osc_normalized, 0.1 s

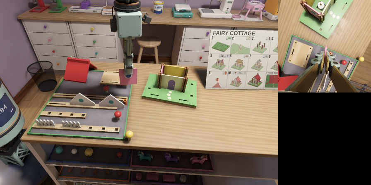R 731 89 175, -1 0 -100, 24 -97 0, 4. Camera 806 -521 578, -3 75 -66, 100 6 2

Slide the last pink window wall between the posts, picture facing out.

[0.148, 0.049, 0.071, -0.003, -0.004, 0.157, 1.00]
